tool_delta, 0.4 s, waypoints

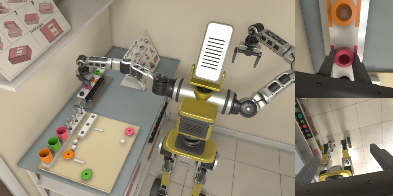R 568 835 1154, 0 100 0, 94 0 -34, 110. L -390 1130 1268, 0 100 0, 86 0 -52, 36. Base. Camera 1250, 1 70 72, 100 -2 0

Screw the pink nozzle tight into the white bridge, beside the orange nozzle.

R500501500 L500500494500500499515 B500500500
